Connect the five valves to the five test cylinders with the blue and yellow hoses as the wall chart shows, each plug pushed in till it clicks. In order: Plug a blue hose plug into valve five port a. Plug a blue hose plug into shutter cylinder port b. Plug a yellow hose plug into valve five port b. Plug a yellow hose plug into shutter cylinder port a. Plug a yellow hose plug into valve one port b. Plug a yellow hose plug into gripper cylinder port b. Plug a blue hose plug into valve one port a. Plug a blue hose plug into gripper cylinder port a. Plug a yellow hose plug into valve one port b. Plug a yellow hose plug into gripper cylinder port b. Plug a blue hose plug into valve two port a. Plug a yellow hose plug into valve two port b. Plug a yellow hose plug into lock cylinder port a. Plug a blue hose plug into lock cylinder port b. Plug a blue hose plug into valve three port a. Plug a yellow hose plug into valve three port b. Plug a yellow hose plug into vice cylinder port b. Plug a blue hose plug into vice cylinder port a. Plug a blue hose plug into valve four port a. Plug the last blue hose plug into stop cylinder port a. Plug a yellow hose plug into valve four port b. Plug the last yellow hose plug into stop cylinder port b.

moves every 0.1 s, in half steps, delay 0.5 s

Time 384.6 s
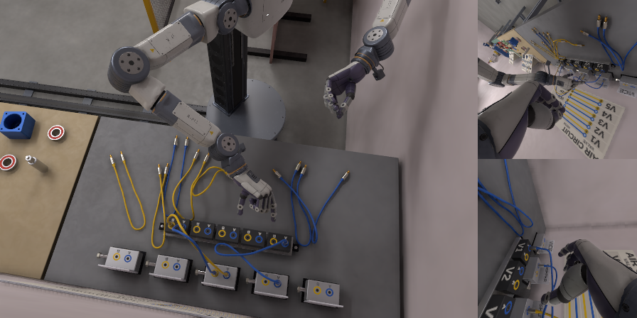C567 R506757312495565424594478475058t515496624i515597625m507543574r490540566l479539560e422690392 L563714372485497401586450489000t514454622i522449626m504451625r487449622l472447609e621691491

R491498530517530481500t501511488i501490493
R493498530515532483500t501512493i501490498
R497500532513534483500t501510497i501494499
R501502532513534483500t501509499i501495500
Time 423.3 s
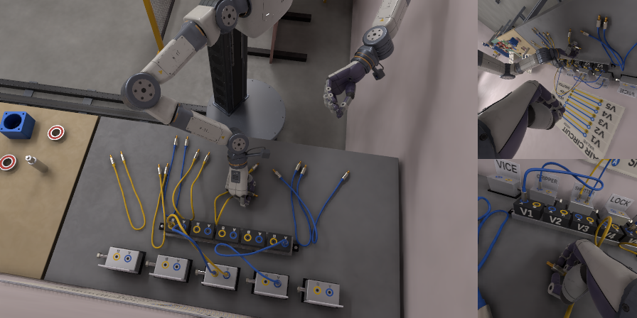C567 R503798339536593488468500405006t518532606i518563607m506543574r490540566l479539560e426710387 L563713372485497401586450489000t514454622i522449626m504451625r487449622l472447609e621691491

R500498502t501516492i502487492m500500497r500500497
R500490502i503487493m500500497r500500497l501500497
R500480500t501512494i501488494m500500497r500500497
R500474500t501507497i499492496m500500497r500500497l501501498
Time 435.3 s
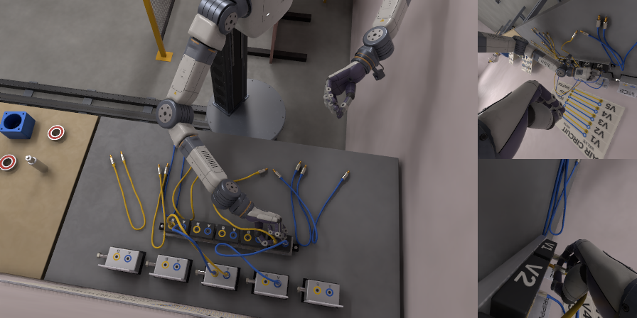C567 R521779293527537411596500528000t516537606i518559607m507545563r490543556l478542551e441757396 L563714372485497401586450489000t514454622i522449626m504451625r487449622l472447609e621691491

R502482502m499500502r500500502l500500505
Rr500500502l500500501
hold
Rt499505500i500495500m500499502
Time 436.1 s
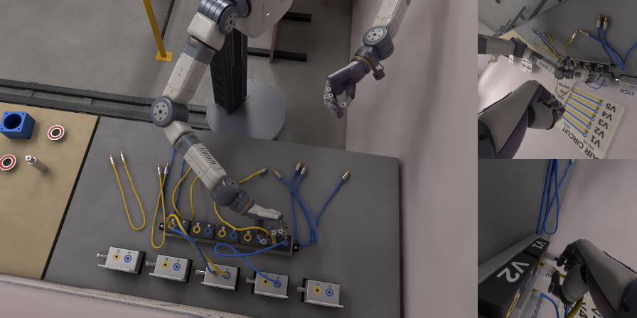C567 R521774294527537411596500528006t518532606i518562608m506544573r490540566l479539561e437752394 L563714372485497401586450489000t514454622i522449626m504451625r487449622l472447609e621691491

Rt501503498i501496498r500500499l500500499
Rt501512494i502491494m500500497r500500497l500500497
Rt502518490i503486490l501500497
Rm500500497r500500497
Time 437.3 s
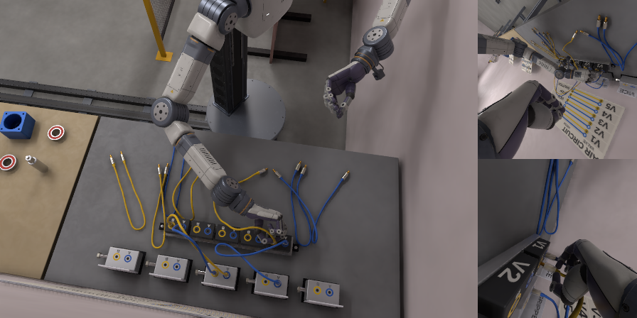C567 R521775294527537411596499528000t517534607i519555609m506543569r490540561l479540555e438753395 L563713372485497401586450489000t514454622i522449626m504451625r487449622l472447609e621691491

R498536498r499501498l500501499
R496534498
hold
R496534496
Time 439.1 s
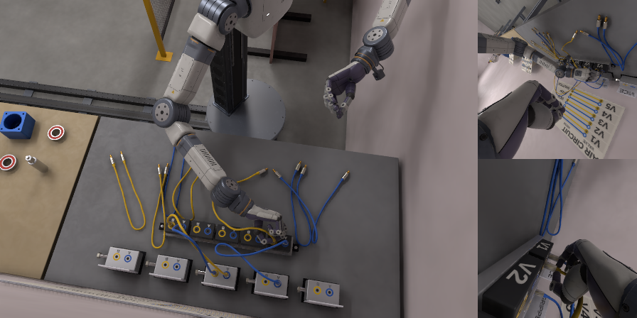C567 R521777295527537411596500529003t518534606i518560607m506544569r490540562l479539556e438754395 L563713372485497401586450489000t514454622i522449626m504451625r487449622l472447609e621691491

R489484531502502500500t497472513i497525516
R484470549510504498500t496465513i499520515e436444507
R481458559518506495500t499474508i500510508
R483452559526508495500t500489502i500505502
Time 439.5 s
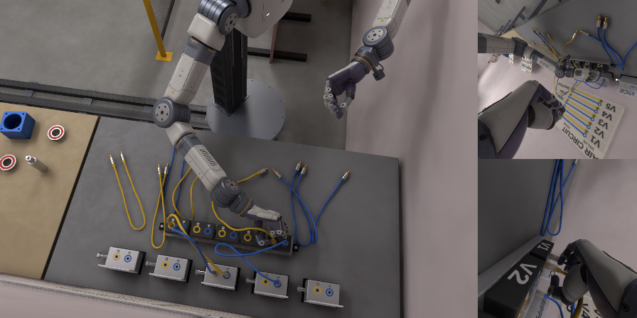C567 R521777294527537411596500529012t518527607i517566608m506544572r490540566l479539559e439755395 L563714372485497401586450489000t514454622i522449626m504451625r487449622l472447609e621691491

R488452553534510492500t501500501i500503500
R492454546538512492500t500505502
R492458544540512492500t499506502
R492462540538512492500t499507501
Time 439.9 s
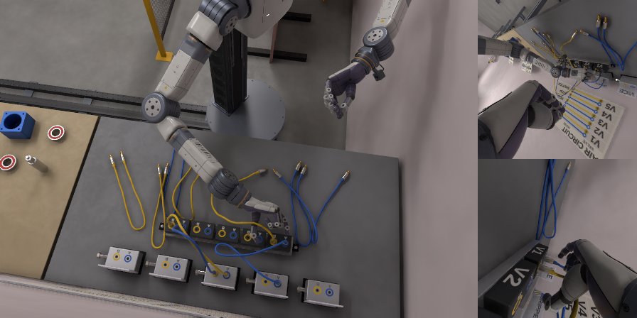C567 R518773302525541412596498527062t514491622i515593625m506544574r490540566l479539559e431749397 L563714372485497401586450489000t514454622i522449626m504451625r487449622l472447609e621691491

R492466540538512492500t500506501
R492472540538512492500t500505500
R494478542538514492500t500506500i500493500
R496486544534518492500t500510498i500487490
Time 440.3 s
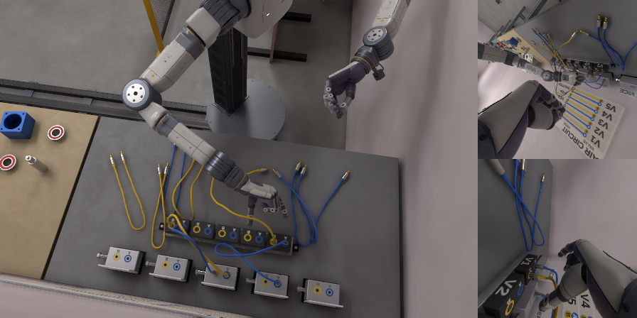C567 R515764313522559422598488518067t515488623i515596625m506544574r490540566l479539559e420732397 L563714372485497401586450489000t514454622i522449626m504451625r487449622l472447609e621691491

R496488544528524495500t500512491i500487487
R496492546526528495500t500513485i501489485
R496496546524530495500t501510485i502490491
R496500546524530495500t502511491i502490496
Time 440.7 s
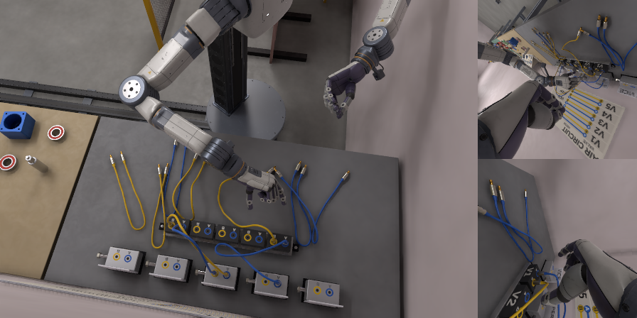C567 R514758322520576439598479505058t515496624i515596625m506544574r490540566l479539559e418732399 L563714372485497401586450489000t514454622i522449626m504451625r487449622l472447609e621691491

R496504546526532495500t502511496i501494499
R496506544524532495500t501509499i500495500
R496510544524532495500i500499500
R496518544524532495500t499499499i500496498m500500499r500500499l500501499
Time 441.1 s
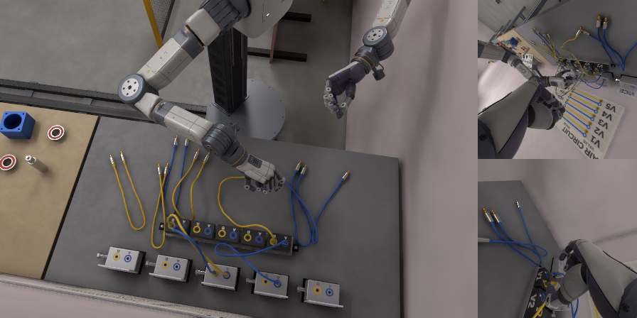C567 R513756332514587452596476484033t515513613i516578610m506544574r490540566l479539559e417734402 L563714372485497401586450489000t514454622i522449626m504451625r487449622l472447609e621691491

R496522542524530495500i500497500m500500501l500501500e498506508
R496530540524530497500t500502500m500500501e498506506
R496538536526532497500i500499501
R495546532526532495500t501504500
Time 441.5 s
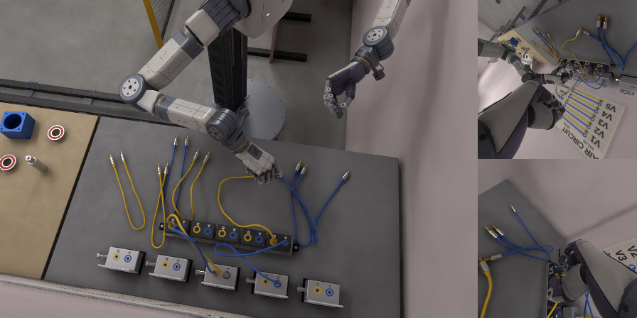C567 R512758342508593465588477459017t517525607i517569608m506544574r490540566l479539559e416738405 L563714372485497401586450489000t514454622i522449626m504451625r487449622l472447609e621691491

R495552528524532495500t501503499i501495498m500500499
R497560524522530495500t501507497i502490496m500500497r500500497l501500498
R497566520522528497500t500501500i500499500m500499500r500500501l501499500
R499566514516520497500i499504502m500500501r500500501
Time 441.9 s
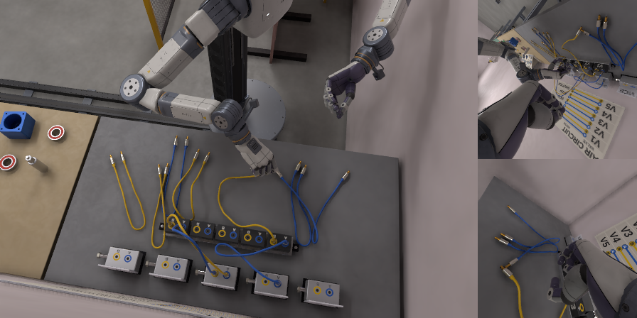C567 R510763351505598480576483437015t517525606i517566608m506544574r490540566l478540559e416740407 L563714372485497401586450489000t514454622i522449626m504451625r487449622l472447609e621691491

R500560508508512500500
R502546504t500498501
R502532504i500501500
R500518502
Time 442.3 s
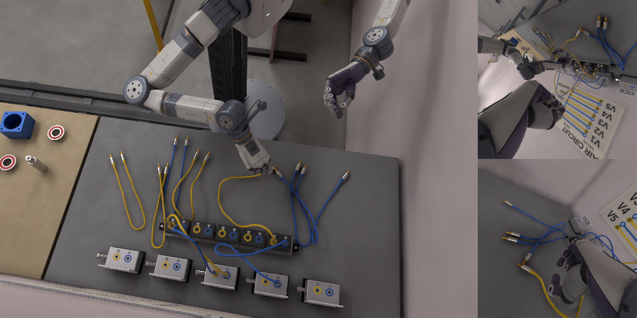C567 R510774357506600495560492420005t518531605i519560605m506544572r490540564l479540558e417745409 L563714372485497401586450489000t514454622i522449626m504451625r487449622l472447609e621691491

hold
hold
R500500500
R502502500502498498500t500501500i500499500
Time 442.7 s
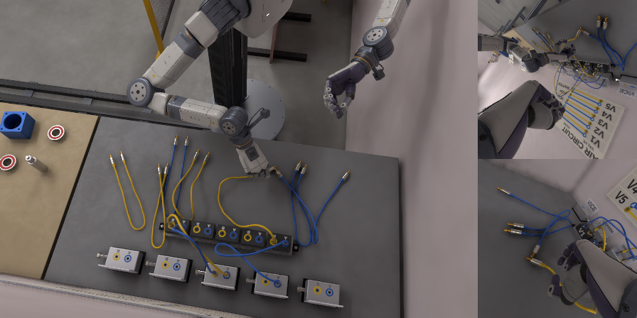C567 R510785359506600500553497415011t517529606i518565608m506544574r490540566l479539559e418749412 L563714372485497401586450489000t514454622i522449626m504451625r487449622l472447609e621691491

R512508499506496492500t500503499i500497499m500500499
R522518499509492486500t500501500i500499500m500500501
R530528501513486479500t500503499i500497499m500500499e506504500
R532534501515484477500t500499500i500500501m500500501e504502498
R528534501511490483500t500502499i500497499m500500499
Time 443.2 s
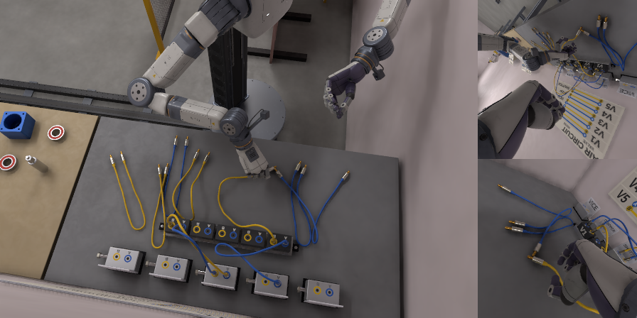C567 R510787359506600500553497416011t517528607i518565608m506544574r490540566l479539559e418750412 L563714372485497401586450489000t514454622i522449626m504451625r487449622l472447609e621691491

R524534501508494490500t500500501i500501500m500500501
R516528503
R508520504
R502510502t500499500
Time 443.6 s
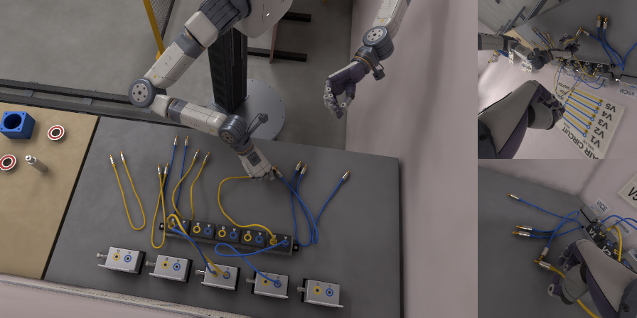C567 R515791359517598509559497419008t517531606i518563607m506544573r490540566l479539559e418751413 L563714372485497401586450489000t514454622i522449626m504451625r487449622l472447609e621691491

hold
hold
Rt500504500i500495500
R500506502t500504501
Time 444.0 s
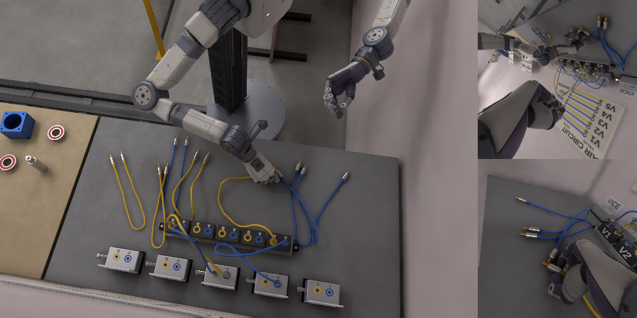C567 R520797360522596514562497422008t517531607i518564608m506543574r490540566l479539559e420753412 L563714372485497401586450489000t514454622i522449626m504451625r487449622l472447609e621691491

Rt500503501i501495500
Rt500498501i501495500
Rt501503498i501495497m500500499r500500499
R500506500t501509496i502491494m500500497r500500497l500500498
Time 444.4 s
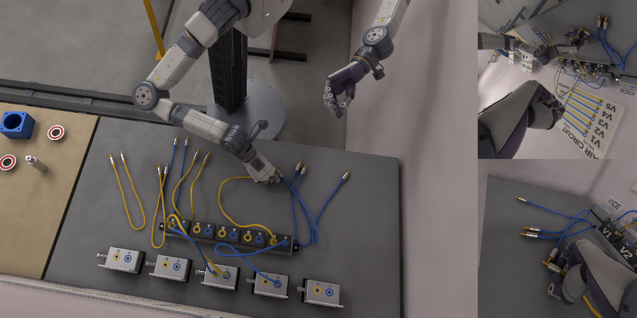C567 R520798360523596514562497422008t517531606i518564608m506543574r490540566l479539559e421754412 L563714372485497401586450489000t514454622i522449626m504451625r487449622l472447609e621691491

Rt502514493i503488491m500500497
Rt501515493i502486492m500500497r500500497l501500497
Rt501514494i502487493m500500497r500500497
R500500500m500500497l501501497
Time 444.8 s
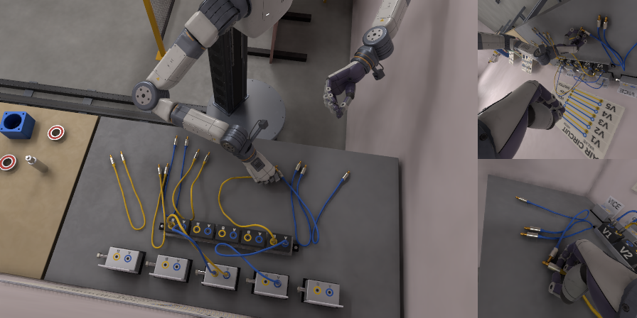C567 R520798360523596514562496422003t518533606i519559608m506543574r490540566l479539559e421754412 L563714372485497401586450489000t514454622i522449626m504451625r487449622l472447609e621691491

R500498498i501486493m500500497r500500497
R500494498m500500497l500500498
R500488500t502510496i502490495m500500497r500501497l500500498
R500480502t501505498i500494497m500500497l500500498
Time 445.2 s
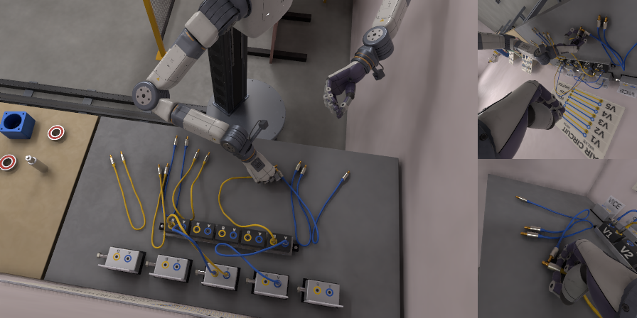C567 R520798360523596514562497422001t518535604i520557607m506544570r490540562l479539557e421754412 L563714372485497401586450489000t514454622i522449626m504451625r487449622l472447609e621691491

R500474500m500500497r500501498l500501498
R500482500t501506497m500501498r500501498
Rl500501499
hold
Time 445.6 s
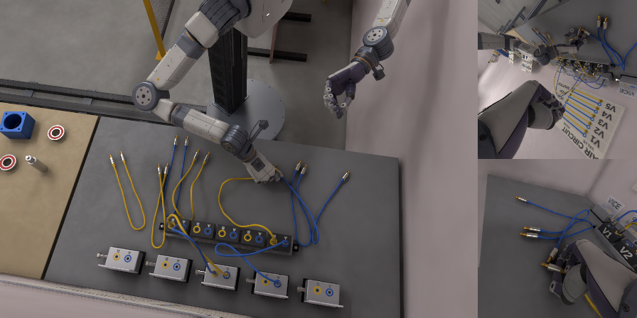C567 R520797360522596514562497422001t517535605i520557608m506544566r490540559l479539554e421754412 L563714372485497401586450489000t514454622i522449626m504451625r487449622l472447609e621691491

Rr499502499l500501500
R500496498t501507497i501492496r499502500l500501500
R500480496t501509496i502490495
R500458492t501510495i502490494
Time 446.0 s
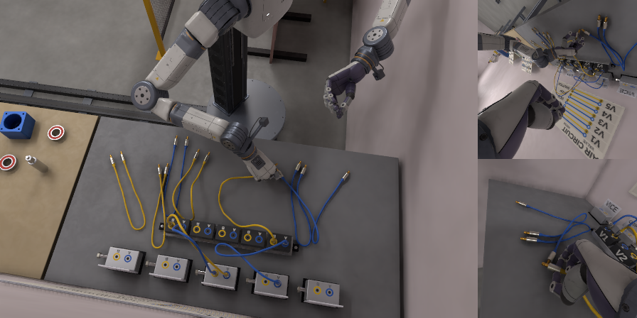C567 R520793360523596514562497422002t517534606i518558608m506545563r490541556l479540551e420752411 L563714372485497401586450489000t514454622i522449626m504451625r487449622l472447609e621691491

R499436484i502489494
R499424474498500500500t502511495
R498414464490494498500
R498410456480488499500
R496416452474482499500
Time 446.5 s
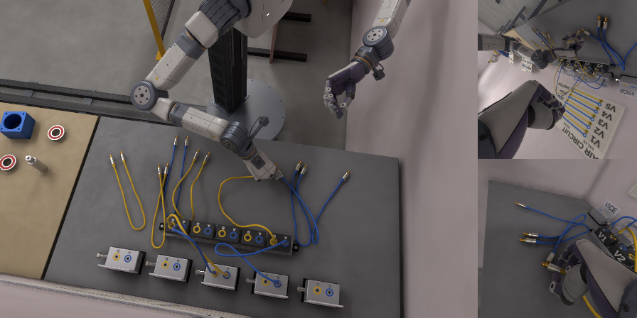C567 R520791360523596514562497422002t517534606i518558608m506545563r490543556l478542551e420752410 L563714372485497401586450489000t514454622i522449626m504451625r487449622l472447609e621691491

R498428454470480497500
R498438454468478497500
R498444454466480498500t501512494i502489494
R496450452466480498500t501511495i502490495
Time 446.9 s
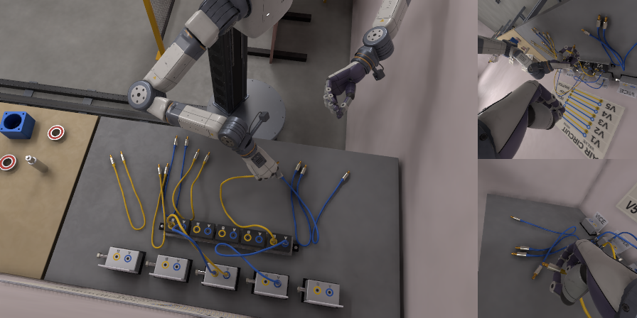C567 R520775354523597510564493424001t517535606i518557608m506545563r490543556l478542551e420746405 L563714372485497401586450489000t514454622i522449626m504451625r487449622l472447609e621691491

R496456454468480497500
R498460452468478497500
R498464452468478497500
R498468450468480499500t502512494i502488494
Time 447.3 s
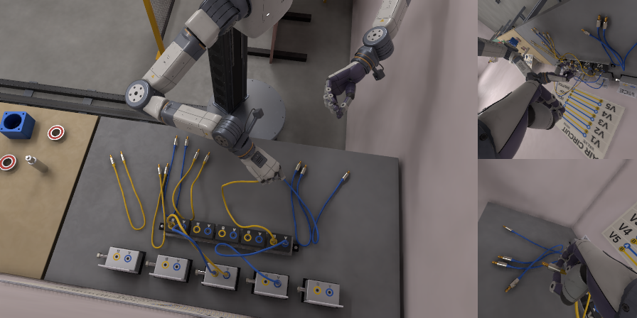C567 R519760344524597492574477437001t517535606i518557608m506545563r490543556l478542551e420741402 L563714372485497401586450489000t514454622i522449626m504451625r487449622l472447609e621691491

R498472448468482503500t502514493i503486492
R500476448468482509500t502513493i503487492m500500499r500500499e503468480
R500480446469484513500t501512494i502489494e505458476
R499484444467484518500t501511495
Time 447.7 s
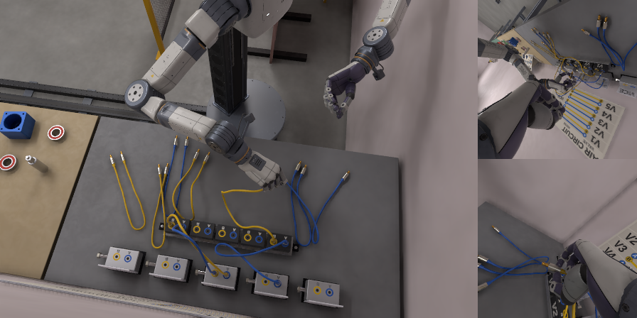C567 R519751333528593474582463456001t516535606i518557608m506545563r490543556l478542551e420739400 L563714372485497401586450489000t514454622i522449626m504451625r487449622l472447609e621691491

R499488444467486518500
R501492444469486517500i502490494
R501494442471486517500
R500498446473486515500
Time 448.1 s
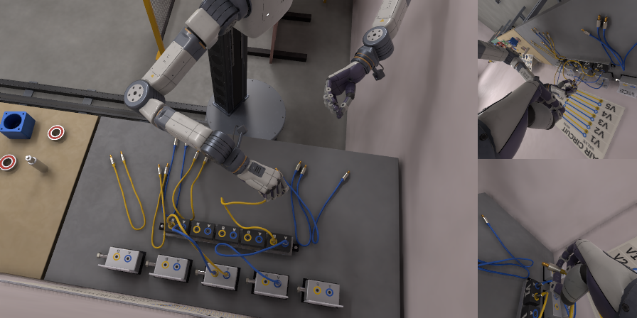C567 R518745322529586458588459476001t516535606i518557608m506545562r490543556l478542551e422735397 L563714372485497401586450489000t514454622i522449626m504451625r487449622l472447609e621691491

R500502450473486513500
R496506452475488513500
R496506452477492513500
R498508454480492511500
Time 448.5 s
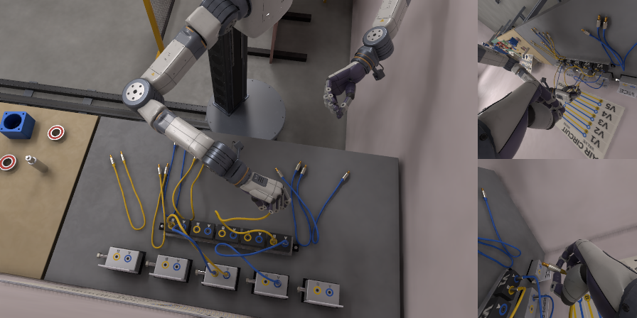C567 R518743310523578442594467494001t516535606i518557608m506545562r490543556l478542551e424726391 L563714372485497401586450489000t514454622i522449626m504451625r487449622l472447609e621691491

R502514454480490511500
R499524444475488515500
R499536436471486517500
R499556432469486517500t502511494i502489494m500500501
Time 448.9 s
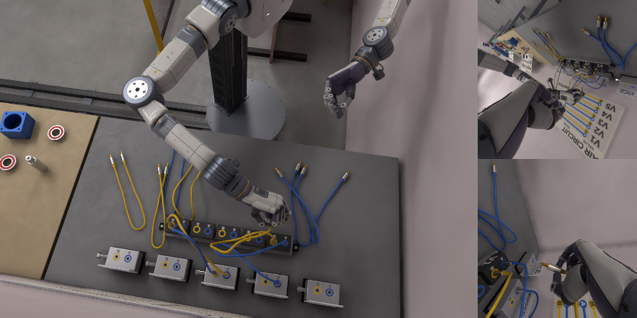C567 R518743299522569431597477507001t516535606i518557608m506545562r490543556l478542551e426717387 L563714372485497401586450489000t514454622i522449626m504451625r487449622l472447609e621691491

R499574440473488515500
R498594456484492511500
R497596470t502512493i503488493
R495584472498500500500t502512494
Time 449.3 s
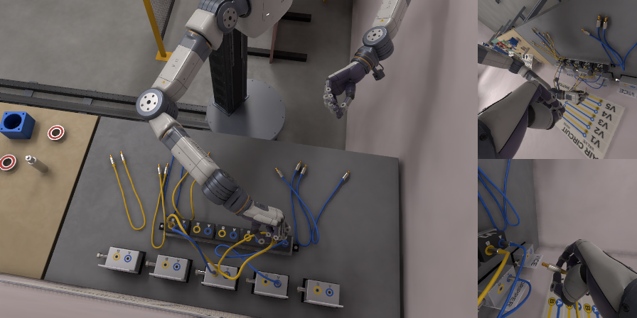C567 R517745289521561423598486516001t516535606i518557608m506545562r490543556l478542551e434727384 L563714372485497401586450489000t514454622i522449626m504451625r487449622l472447609e621691491

R493560468t502513493i503487492
R490532458t502511495i502489494m500500499
R488510453
R490500458
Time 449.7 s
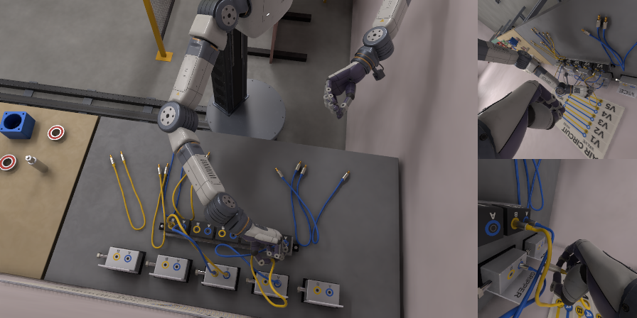C567 R517762276523549416597499526001t516535606i518557608m506545563r490543556l478542551e447740382 L563714372485497401586450489000t514454622i522449626m504451625r487449622l472447609e621691491

R493500472
R495500486
hold
hold
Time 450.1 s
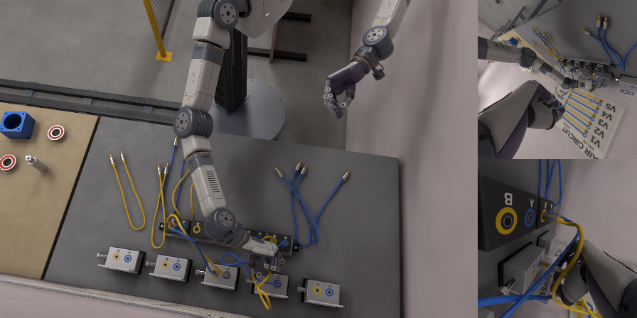C567 R515772269523548416597499526001t516535606i518557608m506545562r490543556l478542551e458744380 L563714372485497401586450489000t514454622i522449626m504451625r487449622l472447609e621691491

hold
hold
hold
hold
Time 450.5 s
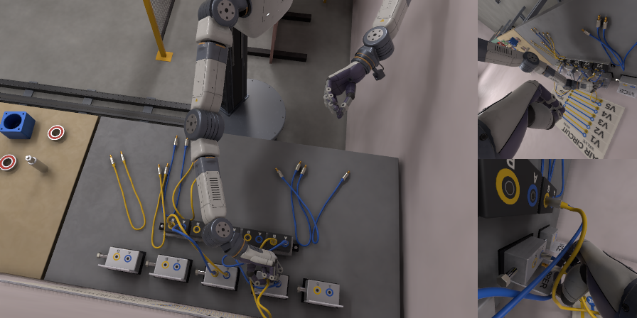C567 R514772264523548416597499526001t516535606i518557608m506545562r490543556l478542551e467739376 L563714372485497401586450489000t514454622i522449626m504451625r487449622l472447609e621691491

hold
hold
hold
hold
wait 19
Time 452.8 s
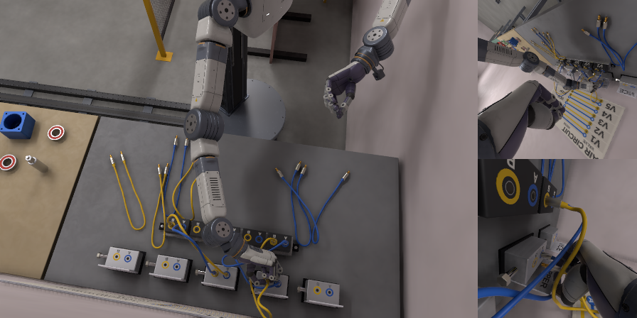C567 R514772264523548415597499526001t516535606i518557608m506545562r490543556l478542551e467740376 L563714372485497401586450489000t514454622i522449626m504451625r487449622l472447609e621691491

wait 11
R502504494500500502500
R504508492
R506512494
R502514498
R500512500
R498512502
R498514502
R498512500
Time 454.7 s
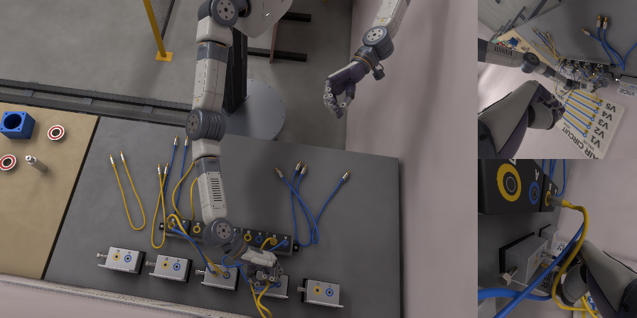C567 R515773263522548415597500526001t516535606i518557608m506545562r490543556l478542551e469738375 L563714372485497401586450489000t514454622i522449626m504451625r487449622l472447609e621691491

R500508500t503513494i503487493m500500501
Rt502511495i502489494
Rt503513494i503487493
Ri503488493
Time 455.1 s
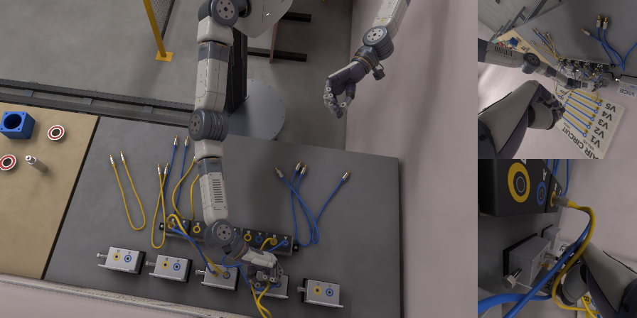C567 R515775263522549415597500526001t516535606i518557608m506545562r490543556l478542551e471738375 L563714372485497401586450489000t514454622i522449626m504451625r487449622l472447609e621691491

Rt502511495i502489494m500500499
R496504502
R494506504
R494510504
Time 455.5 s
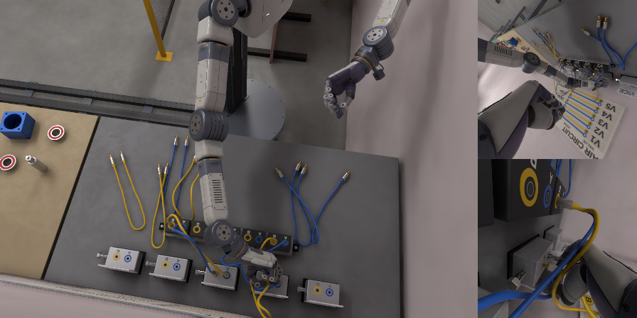C567 R515777264522548415597500526001t516535606i518557608m506545563r490543556l478542551e471739375 L563714372485497401586450489000t514454622i522449626m504451625r487449622l472447609e621691491

R496516502t503514494i503486492m500500501
R496520500t503516492i503485490
R496522498t503517491i504483489
R496524498t504519489i504481487
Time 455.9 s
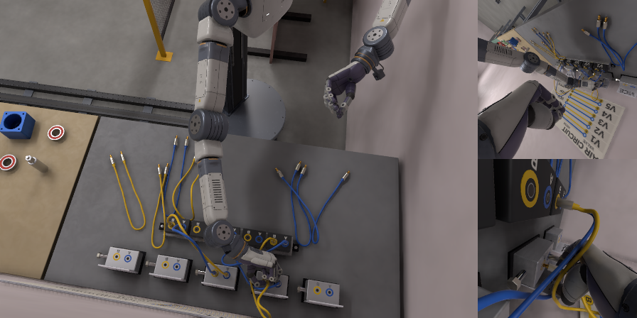C567 R514777264522549415597500526001t516535606i518557608m506545562r490543556l478542551e470739375 L563714372485497401586450489000t514454622i522449626m504451625r487449622l472447609e621691491

R494528498t504521488i504479486
R492530498
R492534496t505520488
R494534496
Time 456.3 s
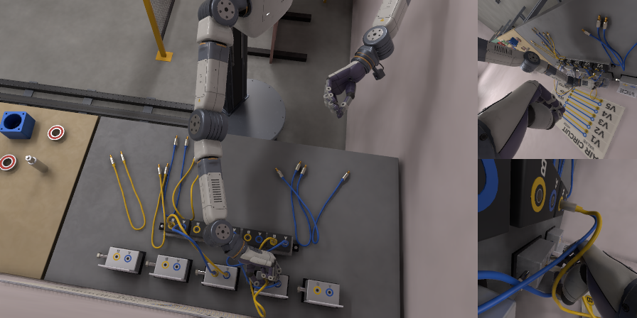C567 R514778264522548415597500526001t516536606i519558608m506545563r490543556l478542551e470740376 L563713373485496401586450489000t514454622i522449626m504451625r487449622l472447609e621691491

R494534498
hold
R492534498
hold
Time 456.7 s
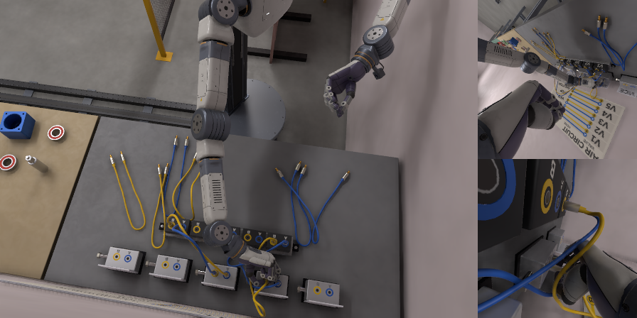C567 R514780264523548415597500526000t515536605i518558608m506545563r490543556l478542551e472739375 L563713373485496401586450489000t514454622i522449626m504451625r487449622l472447609e621691491

hold
hold
R496516498
R500504498t506518490
